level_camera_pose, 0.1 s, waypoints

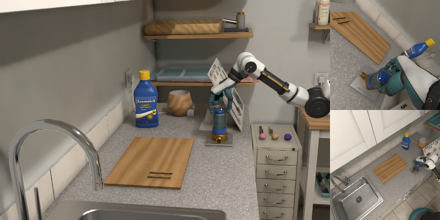R 208 467 1466, 0 100 0, -100 0 8, 31, tips 14 16 124, 17 80 126, 7 43 71, -10 40 63, -21 39 56. Base. Camera 603, -1 30 95, 100 4 0
R552617617500600500400500508031t500500500i500500500m500500500r500500500l500500500 B500500500

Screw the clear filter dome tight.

R552617617500600500403500525017t503529494i502470493m500500498r500500498l500501499
